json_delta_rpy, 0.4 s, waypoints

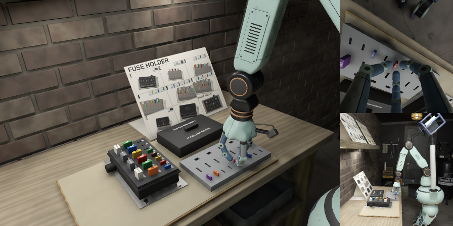R 334 69 53, 7 1 -100, -10 100 0, 19, tips 0 -18 147, 15 8 146, -15 8 146. Base. Camera -175 546 555, 80 -41 -44, -48 -87 -6

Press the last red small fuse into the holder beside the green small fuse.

{"arm": {"position": {"x": -0.1, "y": 0.0, "z": -7.1}, "rotation": {"roll": -0.1, "pitch": -0.1, "yaw": 0.8}, "grip": 0.14, "thumb": {"thumb_x": 0.0, "thumb_y": -0.5, "thumb_z": 0.0}, "index": {"index_x": 0.8, "index_y": 0.3, "index_z": 0.0}, "middle": {"middle_x": -0.8, "middle_y": 0.3, "middle_z": 0.0}}, "base": {"forward": 0.0, "left": -0.1, "turn_left": 0.0}}
